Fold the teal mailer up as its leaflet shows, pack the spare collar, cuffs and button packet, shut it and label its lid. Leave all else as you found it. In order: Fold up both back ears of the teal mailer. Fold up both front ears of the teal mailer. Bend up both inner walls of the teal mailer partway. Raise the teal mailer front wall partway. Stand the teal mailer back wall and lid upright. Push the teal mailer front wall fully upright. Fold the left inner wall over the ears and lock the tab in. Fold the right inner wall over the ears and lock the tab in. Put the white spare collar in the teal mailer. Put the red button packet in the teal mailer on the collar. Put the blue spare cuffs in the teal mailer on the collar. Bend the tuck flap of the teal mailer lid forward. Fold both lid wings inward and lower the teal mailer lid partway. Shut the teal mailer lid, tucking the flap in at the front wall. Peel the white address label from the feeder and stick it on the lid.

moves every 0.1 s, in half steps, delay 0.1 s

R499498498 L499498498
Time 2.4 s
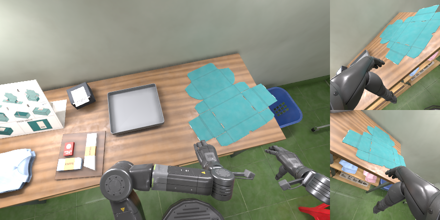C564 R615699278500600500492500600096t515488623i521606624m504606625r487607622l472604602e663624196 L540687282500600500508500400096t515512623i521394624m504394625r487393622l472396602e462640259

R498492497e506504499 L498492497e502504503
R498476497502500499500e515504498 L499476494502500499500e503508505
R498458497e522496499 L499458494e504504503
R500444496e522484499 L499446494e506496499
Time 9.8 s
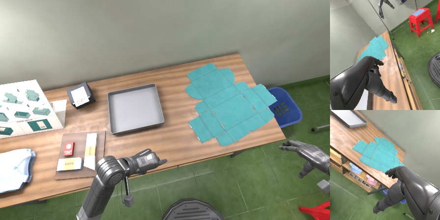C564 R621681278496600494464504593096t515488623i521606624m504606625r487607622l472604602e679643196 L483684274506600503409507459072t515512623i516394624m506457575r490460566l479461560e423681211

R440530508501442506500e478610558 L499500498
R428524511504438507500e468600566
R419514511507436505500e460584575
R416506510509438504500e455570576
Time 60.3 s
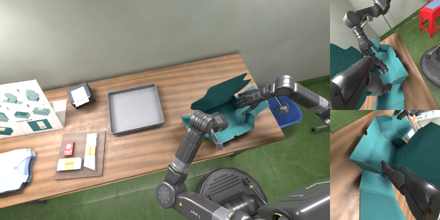C564 R611712359519595524403522488000t564596579i523581605m504584611r486578606l469569591e692682324 L554698314500600501410500457032t515477624i524430625m506430625r490459565l479461559e501687246

Rm501501500 L496506493t500495499i500503500m500502499r500500499l500500499
Lt500501500i500499500m500498500r500500501l500500501
Lt500501500i500499500
Rm500502501
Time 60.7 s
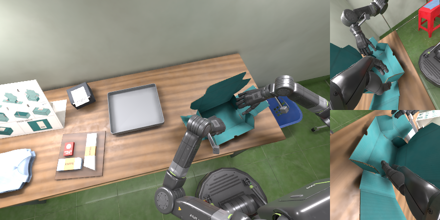C564 R611712359519595524403523488000t564596579i523581605m506583610r486578606l469569591e692682324 L553699313500600500409500458029t515475624i524431625m506430625r491459566l479461559e500687245

hold
hold
Rm499502502 L503500501
hold
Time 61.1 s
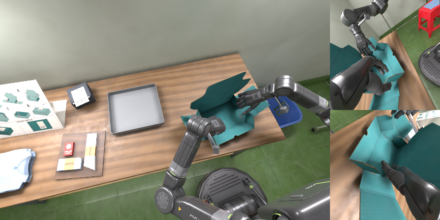C564 R611712359519595524403523488000t564596579i523581605m505584610r486578606l469569591e692682324 L553699313500600500409500458031t515476624i524430625m506430625r491459566l479461560e501687245

L500500500
hold
hold
L504520503500496500500t500498500i500503500m500502500
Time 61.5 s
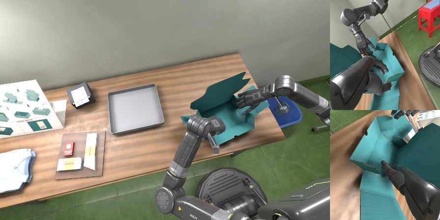C564 R611712359519595524403522488000t564596579i523581605m505584611r486578606l469569591e692682324 L553699314500600500409500458031t515476624i524430625m506430625r491459566l479461560e501687245

L507540505500492500500t500496500i500505500m500507500
L508554507500492500500t500496500i500505500m500509500
L507548508500492500500t500496500i500505500m500504500
L505532504t500496500i500505500m500504500
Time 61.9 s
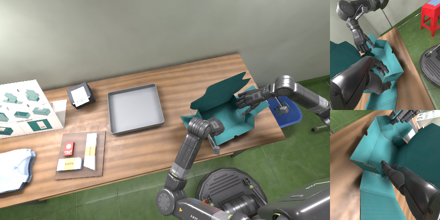C564 R611712359519595524403522488000t564596579i523581605m505584611r486578606l469569591e692682324 L554708315500600500412500453020t515472624i524436625m506437625r491459566l479461560e502691243

hold
Lt500496500
Li500502500
Lt500493498i499504499m500503499r500500498l500500498
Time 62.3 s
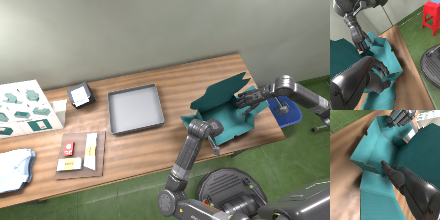C564 R611712359519595524403522488000t564596579i523581605m505584611r486578606l469569591e692682324 L555710315500600500412500452013t515468624i524439625m506439625r491459566l479461560e503691242

Lt500497500i500505500m500504500r499500500l500501500
Lt500497500i500505500
Lt500499501m500503501r500500501l500500501
Rm499502501 Lt500497500i500505500m500504500
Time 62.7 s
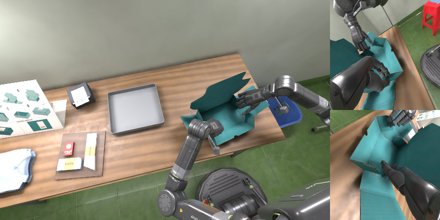C564 R611712359519595524403522488000t564596579i523581605m505584611r486578606l469569591e692682324 L555709315500600500412500452005t515464624i524444625m506443625r490460566l479462560e503691242

Lt500497500i500505500m500505500
Lt500496500m500505500
Rm500502501 Lt500498499i500502499m500501499
Lt501492497i499503498m500502498r500500498l500500498
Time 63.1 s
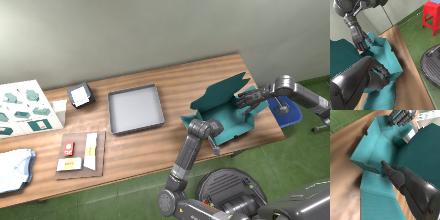C564 R611712359519595524403522488000t564596579i523581605m504584611r486578606l469569591e692682324 L555709315500600500412500452000t515463625i524448626m506447626r490459566l479461560e503691242

Lt501486495i498505497m500504497r500500497l501500497
Lt501486495i498506497
Li498507497m500505497r500500497l501499497
Lr500500497
Rm500502501 L501498502l500500498
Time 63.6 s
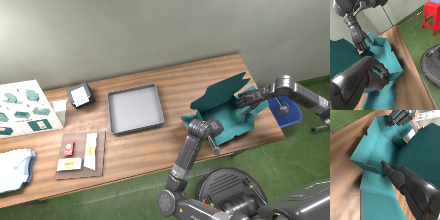C564 R611712359519595524403522488000t564596579i523581605m505584611r486578606l469569591e692682324 L555710315500600500412500452000t515461624i523447625m507447624r490460562l479460556e503691242

L497500515m499505498r500500497l500500498
L494502531
L490506540r500500497l500499498
L486512540
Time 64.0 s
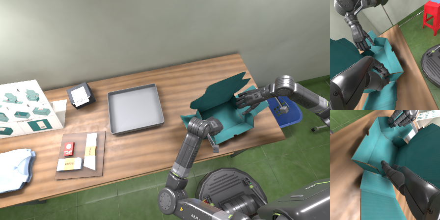C564 R611712359519595524403523488000t564596579i523581605m504585611r486578606l469569591e692682324 L554710318500600500412500452000t515461624i523448625m506446625r491460560l479460554e503691244

L485518538i499506498m499507496r499499498l500499498
L485524534
Rm501501500 L485530531
L488532527t502488496r500499499l500499499
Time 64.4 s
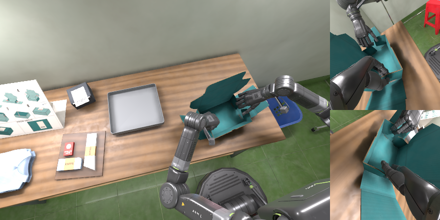C564 R611712359519595524403523488000t564596579i523581605m504585611r486578606l469569591e692682324 L551713326500600500412500452000t515460623i524448625m506446625r490459557l478459552e506691249

L491524517
Rm500501501 L497516506
Lr500498499
L501506497
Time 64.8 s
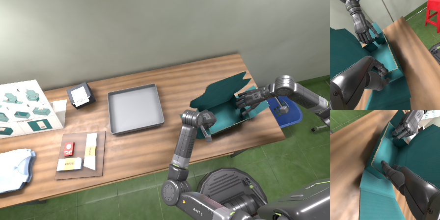C564 R611712359519595524403523488000t564596579i523581605m505584611r486578606l469569591e692682324 L550716329500600500412500452000t515461624i524449625m506446625r490458556l478458551e507691250

hold
R499504510495494496500
R496504521489484492500
R496504525481476487500m499501502
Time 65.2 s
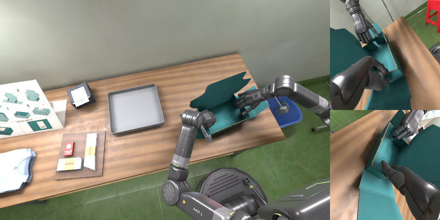C564 R610712360519595523404523485000t564596579i523581605m505584611r486578606l469569591e690681326 L550716329500600500412500452000t514461624i524449625m506446625r490457556l478458551e507691250

R499506514476470486500
R504508500481466487500
R508516489492464491500i500499500r501501501
R509520488499468494500i500498499r501502501
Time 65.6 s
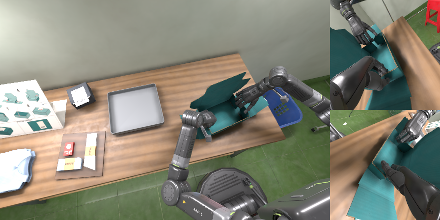C564 R610712361521596516411526463000t564596579i523582605m505585612r486577605l469569591e684679329 L550716329500600500412500452000t515461624i524448625m506447625r490457556l478458551e507691250

Rm500500499r501502501
hold
hold
Rr500502502 L500498500
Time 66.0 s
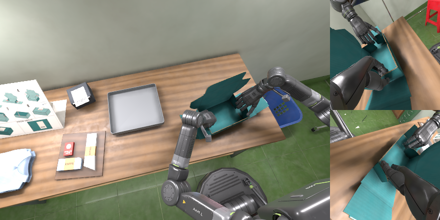C564 R611714360520596519416527454000t564596579i523581604m504584611r487577605l469569591e684679328 L550716329500600500412500452000t515461624i524448625m506447624r490457556l478458551e507691250

hold
Ri499498500
Ri499499501r499502502
L500498500
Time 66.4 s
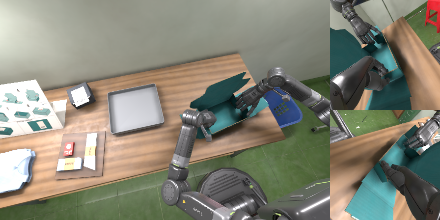C564 R611714360521596519416527454000t564596579i523580604m504584611r487578606l469569591e684679328 L550716330500600500412500452000t515461624i524448625m506447625r490457556l478458551e507691251

hold
R501506502i501500500
Ri501501500
Rr499502501 Lt503488496m500506498
Lt501494498i499503499m500503499
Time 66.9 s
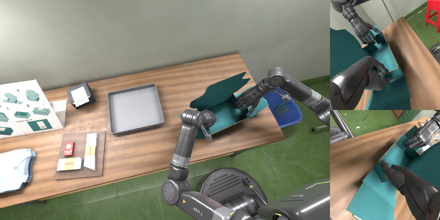C564 R611714360520596519416527454000t564596579i523580605m504584611r487578606l469569591e684679328 L550715330500600500412500452000t515461624i524448625m506446625r490457556l478458551e507691251

Lt500501500i500499500m499500500
Lm500499500
Lt500501500i500498500m500498500
Lt500502500i500498500m500497500
Lt500503500i500496500m500496500
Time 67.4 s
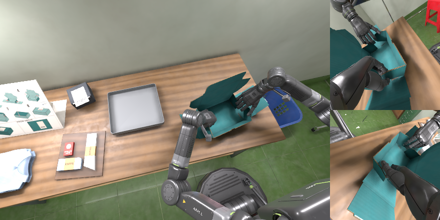C564 R611714360520596519416527453000t564596579i523580605m504584611r487578606l469569591e684679328 L550716330500600500412500452002t515463624i524447625m506445625r490457556l478458551e507691251

Lt500508500i500490500m500492500r500501502l500501501
Lt500506500i500490500r500502506l501502505
Lt500505500m501494500r500502504l500502504
Lr500502506l501502506
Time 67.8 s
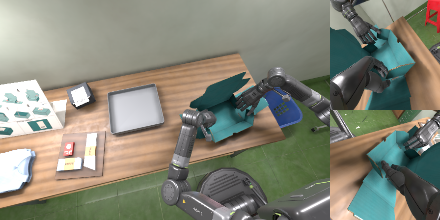C564 R611714360520596519416527453000t564596579i523580605m504584611r487578606l469569591e684679328 L550716330500600500412500452017t515470624i524437625m506437625r490458559l478460554e507691251

Rr500503501 Lr500501505
Lt500501500i500499500r500501505l501500504
L501480497t500506500i500495500m500495500r500500502l500500502
L500450496r500500501
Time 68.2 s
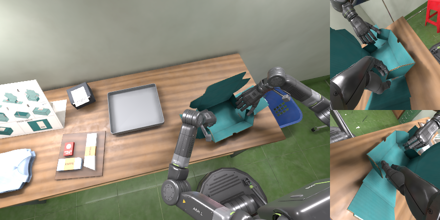C564 R611714360520596519416527453000t564596579i523580605m504584611r487578606l469569591e684679328 L550716330500600500412500452021t515471624i524435625m507435625r490460565l479461559e507691251

L495420496502500499500
L487408493503500496500
Rr500502501 L463420487506500490500
L428436479510502481500
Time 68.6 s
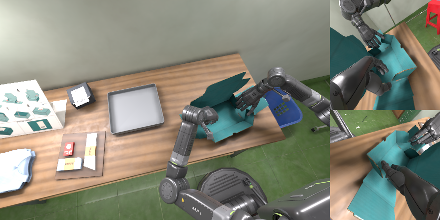C564 R611714360520596519416527454000t564596579i523580605m504584611r487579606l469569591e684679328 L548701329502600501412502452031t515476624i524431625m507430625r490460566l478461559e503685253

L401456471514504472500
L390468468515506469500
Rr499501501 L390476468516506468500
L393478469515504469500
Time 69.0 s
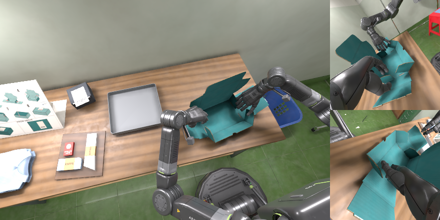C564 R611714360520596519416527454000t564596579i523580605m504584611r487579605l469569591e684679328 L530692323520597511413523456031t515476624i524431625m507430625r490460566l478461559e497684241

L404498472514504472500
Rr499502502 L425528478509504479500
L455556486505502488500
R501504502 L480568493
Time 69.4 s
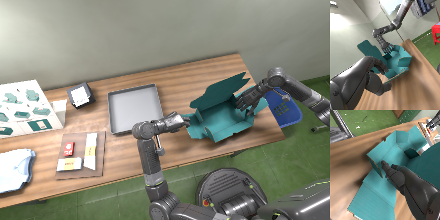C564 R611714360521596519416527454000t564596579i523580605m504584611r487578605l469569591e684679328 L514692319536591518418541461031t515476624i524431625m507430625r490460566l478461559e496685236

L502566499
L511554503
L521538509
Rr500502501 L530522513
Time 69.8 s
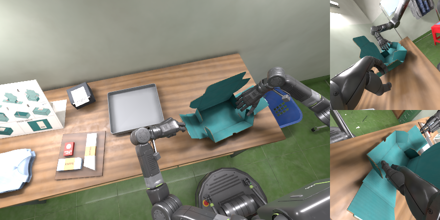C564 R611714360521596519416527453000t564596579i523580605m504584611r486578606l469569591e684679328 L512706318538590519418543461031t515476624i524431625m507430625r490460566l478461559e499690234

L531508510
hold
hold
Lm500499501
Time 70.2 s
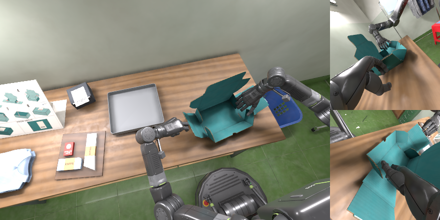C564 R611714360521596519416527454000t564596579i523580605m504584611r487578606l469569591e684679328 L516708320538591519418542461031t515476624i524431625m507430625r490460566l478461559e500691234

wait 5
L525498511
L547498522
L561492527m500500499
L558486525
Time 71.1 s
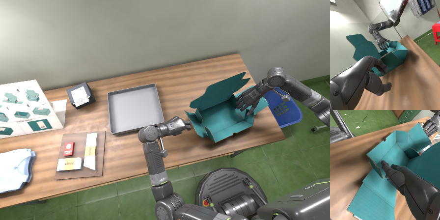C564 R611714360521596519416527454000t564596579i523580605m504584611r487578606l469569591e684679328 L522708323538591519418542461031t515477624i524431625m507430626r490460566l478461559e502693237

L557478523
L557474523
Rr500501501 L558472522
L559476524m499500500
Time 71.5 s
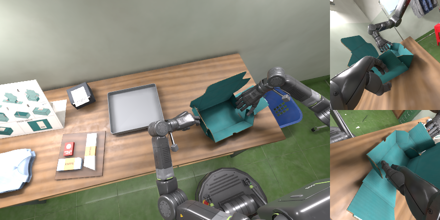C564 R611714360521596519416527454000t564596579i523580605m504584611r487578606l469569591e684679328 L533704328538591518418542461031t515477624i524431625m507431625r490460566l478461559e504694241

L559484524m499499501
Rr500502501 L559490524
L559502524498500505500m500498501
Rr500502501 L558512522495500512500
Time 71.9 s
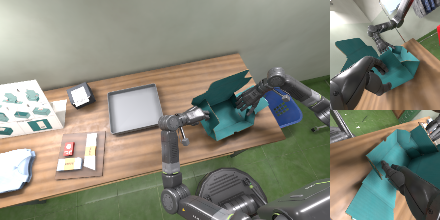C564 R611714360521596519416527454000t564596579i523580605m504584611r487578606l469569591e684679328 L544702333538591518418542461031t515477624i524431625m506431625r490460566l478461559e508695247

L546518516489500522500
Rr500499499 L528520509487500530500m500498500
L514528504486500533500m501500500
L508534502488500527500
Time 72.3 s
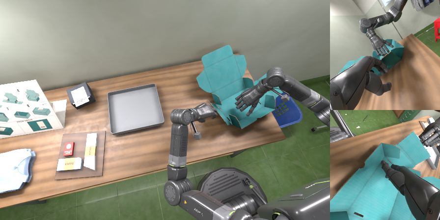C564 R611715360522596518416528454000t564596579i523580605m504584611r487579606l469569591e684679328 L551706336523597511413525458032t515477624i524431625m506429625r490460566l478461559e509692253

R499496498 L502540499m500501500
L495540496499498503500t500498500i500502500m500503500
L489528492501496502500t500496500i500504500m500505500
L487514493498492505500m500505500
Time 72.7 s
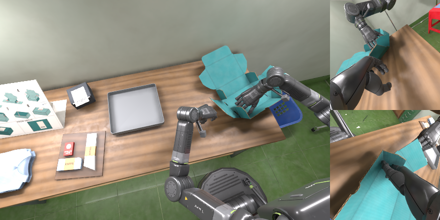C564 R611715360522596518416528454000t564596579i523580605m504584611r487579606l469569591e684679329 L551714336514599507411516457030t515476624i524431625m506431625r490460566l478461559e510693252

L491502496t500497501i500504501m500505500
R502498499 Lt500497500i500504500m500505500
Lt500497500i500505500m500505500
Lt500495500i500506500m500505500
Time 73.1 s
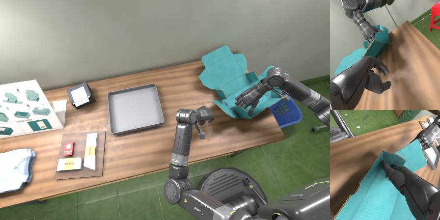C564 R611714360522596518416528454000t564596579i523580605m504584611r487579606l469569591e684679329 L549715336511599507412513454020t515472624i524437626m506438625r490460566l478461559e509693252

Li500505500m500505500
Lt500496500i500506500m500505500
L499498498501500497500t500495500i500506500m500506500
Lt500495500i500506500m500506500
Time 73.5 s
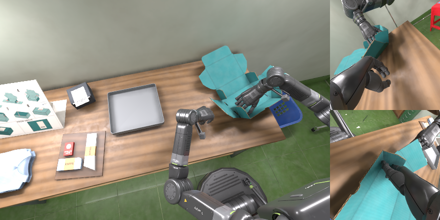C564 R611714360522596518416528454000t564596579i523580605m504584611r487579606l469569591e684679329 L549715336512599507412513454009t515467624i524443626m506444626r490460566l478461559e509693252

Lt500495500i500506500m500505500
L501498497502500499500t500495500
Lt500495500
Lt500495500
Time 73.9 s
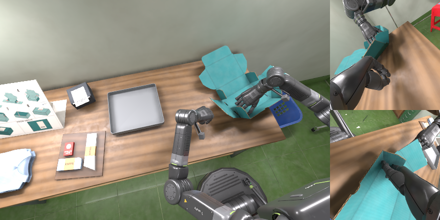C564 R611714360522596518416528454000t564596579i523580605m504584611r487579606l469569591e684679329 L549715335513599507412515454000t515461624i524449626m506449626r490460566l478461559e509694251

L499498498501500497500t500495498i499503498m500503498
Lt501487495i498506497m499506496r500500498l501500499
L498498497503500496500t502483493i497508496m499508495r500500497l501500497
L498498497503500494500t502486494i498507497m499507496l501499497
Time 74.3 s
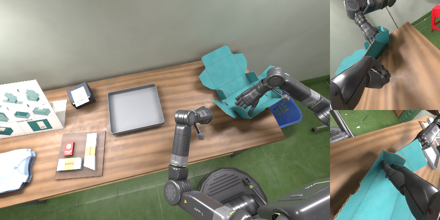C564 R611714360522596518416528454000t564596579i523580605m504584611r487579606l469569591e684679329 L549715335514599508413516454000t515458624i524451625m506450625r490460565l479461559e509694250

L498500497504500491500t501495498i499502499m500502499r500500497
L499500498504500491500t500498500i500501500m500501500r500500497l501500498
L498500497505500493500t500499499l500500498
L496498497505500493500t500498499m499501500r500499498
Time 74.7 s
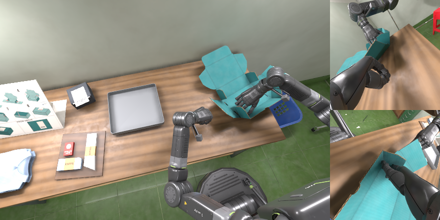C564 R611714360522596518416528454000t564596579i523580605m504584611r487579606l469569591e684679329 L549716335520597511414522455000t515458624i524450625m506450625r490460561l479461556e509695248

L498498497506500490500l500499499
L499498498506500490500l500499500
L499500498504500491500m500502499
L499500498504500491500t501497499r499500501
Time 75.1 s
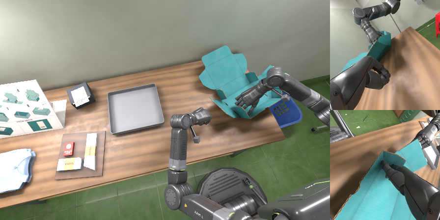C564 R611714360522596518416528454000t564596579i523580605m504584611r487579606l469569591e684679329 L548716335526596514415529456000t515459624i524450625m506450625r490459560l479460554e510697246

L498500497504500491500
L498500497504500491500
L498500497505500493500
L499500498505500493500
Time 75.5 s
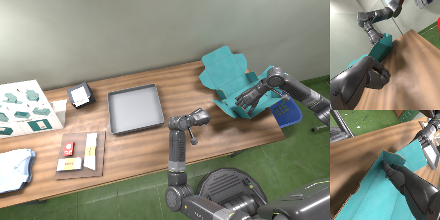C564 R611714360522596518416528454000t564596579i523580605m504584611r487579606l469569591e684679329 L548716335532593517417536456000t515459624i524450625m506450625r490459561l479459555e511698245

hold
L500498500501500497500
hold
L501498497
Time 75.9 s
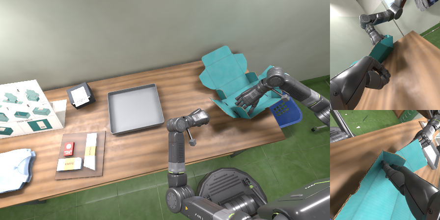C564 R611714360522596518416528454000t564596579i523580605m504584611r487579606l469569591e684679329 L548716335535592518419539457000t515459624i524450625m506450625r490459561l479459555e511699244

hold
hold
hold
R503496496
hold
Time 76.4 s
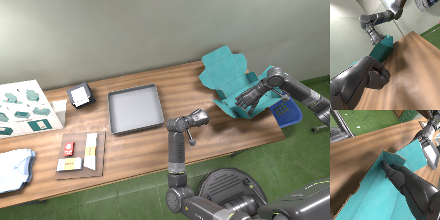C564 R611714360522596518416528454000t564596579i523580605m504584611r487579606l469569591e684679329 L548716335535592518419539457000t515459624i524450625m506450625r490459561l479459555e511699244

hold
hold
L503500501495500512500
L504504500489500522500
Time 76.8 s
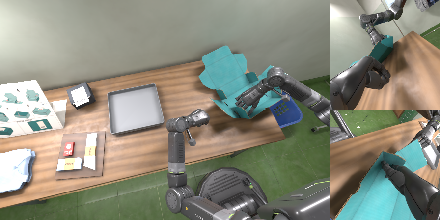C564 R611714360522596518416528454000t564596579i523580605m504584611r487579606l469569591e684679329 L548716335532593517418537457000t515459624i524450625m506450625r490459561l479459555e511699245

L505506502486500528500
L505508502486500528500
L507508501486500528500
L506508499487500526500
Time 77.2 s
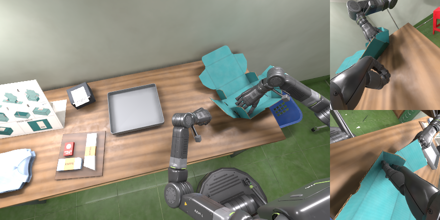C564 R611714360522596518416528454000t564596579i523580605m504584611r487579606l469569591e684679329 L548719335514599508413516454000t515459624i524450625m506450625r490459561l479459555e509695250

L504510500492500518500
L502510499
L501508497498500501500
hold
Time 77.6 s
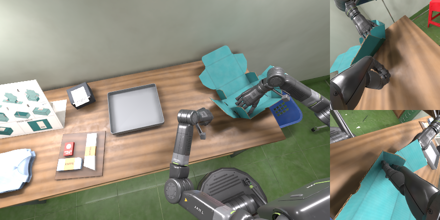C564 R611714360522596518416528454000t564596579i523580605m504584611r487579606l469569591e684679329 L548721335506600504412507454000t515459624i524450625m506450625r490459561l479459555e510694252

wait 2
L502502499
L500504500
L499504498
hold
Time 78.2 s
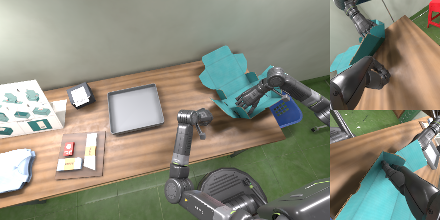C564 R611714360522596518416528454000t564596579i523580605m504584611r487579606l469569591e684679329 L548722335506600503412507454000t515459624i524450625m506450625r490459561l479459555e510694252

L501498497
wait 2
L502502499
L502506499
hold
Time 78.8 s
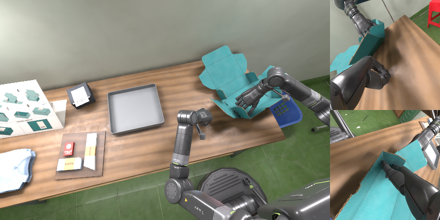C564 R611714360522596518416528454000t564596579i523580605m504584611r487579606l469569591e684679329 L548722335506600503412507454000t515459624i524450625m506450625r490459561l479459555e510694252

hold
hold
L499488498502500499500
L499478498503500496500
